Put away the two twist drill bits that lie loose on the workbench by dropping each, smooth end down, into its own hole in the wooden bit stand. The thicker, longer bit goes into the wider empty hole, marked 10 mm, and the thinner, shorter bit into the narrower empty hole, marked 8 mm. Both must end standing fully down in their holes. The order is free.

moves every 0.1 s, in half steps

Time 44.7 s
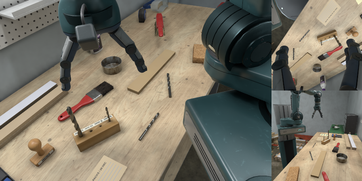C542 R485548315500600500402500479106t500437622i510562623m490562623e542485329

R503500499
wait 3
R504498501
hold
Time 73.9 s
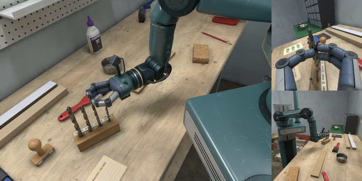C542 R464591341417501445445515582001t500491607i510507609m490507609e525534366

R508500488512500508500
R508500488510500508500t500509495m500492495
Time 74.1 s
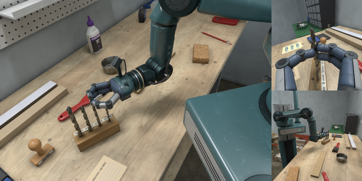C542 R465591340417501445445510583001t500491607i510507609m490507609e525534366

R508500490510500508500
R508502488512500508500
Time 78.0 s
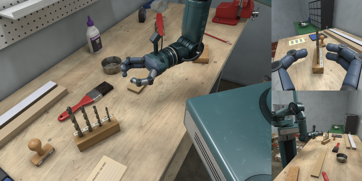C542 R489582354417501445445501583031t500477608i510523609m490522609e546525376

R503500497
hold
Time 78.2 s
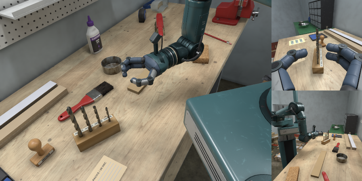C542 R489582353417501445445501583031t500477608i510523609m490522609e546525376

hold
hold
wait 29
done
